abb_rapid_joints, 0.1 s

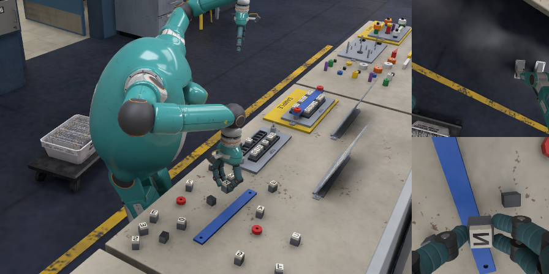R joints 65 106 -56 132 99 -77 -94, 315 -365 102, -1 -1 -100, -76 65 0, 21, tips 0 -19 145, 12 19 147, -12 19 147. L joints -25 93 62 106 -76 114 -73, 276 517 248, 1 0 -100, 3 -100 0, 126, tips 0 75 145, 12 -74 147, -12 -74 147. Torso joints 470. Base. Camera 375 -1540 954, -10 86 -51, 99 14 4
T_ROB_R: MoveAbsJ [64.6,106.1,-56.3,132.1,99.4,-77.2,-94.4], vmax, fine, tool0;
T_ROB_R: g_MoveTo 21.2;
T_ROB_R: Set_thumb [0.0,-19.2,145.4];
T_ROB_R: Set_index [11.5,19.3,146.5];
T_ROB_R: Set_middle [-11.5,18.8,147.2];
T_ROB_L: MoveAbsJ [-24.7,93.3,62.3,106.4,-76.1,113.8,-72.5], vmax, fine, tool0;
T_ROB_L: g_MoveTo 126.1;
T_ROB_L: Set_thumb [0.0,75.1,145.4];
T_ROB_L: Set_index [11.5,-74.1,146.5];
T_ROB_L: Set_middle [-11.5,-74.1,146.5];
Set_torso [470.2];
Set_base [0.0,0.0,0.0];

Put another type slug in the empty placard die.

T_ROB_R: MoveAbsJ [72.2,94.3,-59.0,133.8,96.8,-82.2,-83.8], vmax, fine, tool0;
T_ROB_R: g_MoveTo 6.2;
T_ROB_R: Set_thumb [0.0,-9.4,142.0];
T_ROB_R: Set_index [11.5,12.7,144.0];
T_ROB_R: Set_middle [-11.5,10.1,144.8];
T_ROB_L: MoveAbsJ [-24.9,93.4,61.8,106.3,-76.1,113.4,-72.7], vmax, fine, tool0;
Set_torso [471.5];
Set_base [0.0,-0.1,0.0];
